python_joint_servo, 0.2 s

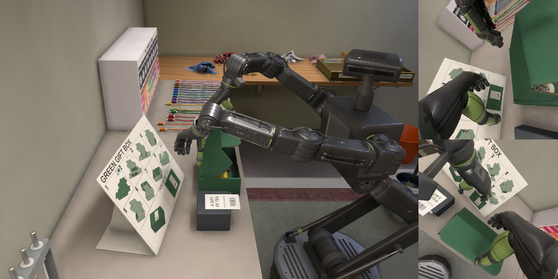R joints 125 11 -102 62 106 -87 52, 547 -33 245, -27 3 -96, 96 -2 -27, 85, tips 15 -3 125, 21 97 125, 4 96 125, -12 97 122, -28 98 106. L joints 104 6 -85 24 113 -76 -51, 671 65 172, 11 6 -99, -38 93 1, 72, tips 15 -3 125, 21 -90 125, 4 -90 125, -13 -92 122, -28 -93 108. Torso joints 237. Base. Camera 779 1073 804, -14 -86 -49, -99 15 2
right.servo_j([2.180, 0.195, -1.786, 1.085, 1.859, -1.520, 0.899])
right.gripper.move(0.085)
right.move_thumb(0.015, -0.003, 0.125)
right.move_index(0.021, 0.097, 0.125)
right.move_middle(0.004, 0.096, 0.125)
right.move_ring(-0.012, 0.097, 0.122)
right.move_little(-0.028, 0.098, 0.106)
left.servo_j([1.816, 0.099, -1.492, 0.424, 1.978, -1.325, -0.890])
left.gripper.move(0.072)
left.move_thumb(0.015, -0.003, 0.125)
left.move_index(0.021, -0.090, 0.125)
left.move_middle(0.004, -0.090, 0.125)
left.move_ring(-0.013, -0.092, 0.122)
left.move_little(-0.028, -0.093, 0.108)
torso.move(0.237)
base.move(0.000, 0.000, 0.000)

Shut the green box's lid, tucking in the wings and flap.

right.servo_j([2.148, 0.094, -1.799, 0.922, 1.886, -1.606, 0.903])
right.move_middle(0.004, 0.097, 0.125)
left.servo_j([1.816, 0.099, -1.492, 0.426, 1.978, -1.324, -0.889])
left.move_ring(-0.013, -0.091, 0.122)
